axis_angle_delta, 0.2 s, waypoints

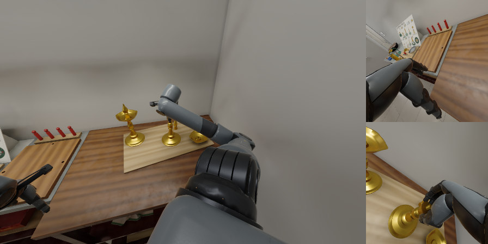R 410 -580 195, -1 0 -100, 56 -83 -1, 32, tips 17 22 123, 26 71 124, 6 70 125, -13 41 57. L 606 -18 159, 0 0 -100, -100 0 0, 96, tips 17 13 122, 29 -106 123, 6 -107 125, -18 -107 121. Base. Head -65 38. Camera 88 -78 619, 33 -72 -61, -91 -42 0

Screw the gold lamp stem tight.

right position: -0.2 0.0 0.0; rotation: 0.00 0.00 1.00 28.3; gripper: 4.2; thumb: 0.0 -0.5 0.0; index: 0.1 0.5 0.0; middle: 0.0 0.6 0.0; ring: 0.0 -0.1 0.4
left position: 0.0 0.0 0.1
